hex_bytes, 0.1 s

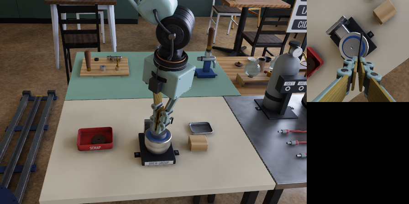R 45 556 707, -6 99 12, 75 12 -65, 3. Base. Camera 1484, 3 55 83, 100 -5 0

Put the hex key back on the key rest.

8D883484A93389D932FFF800800800
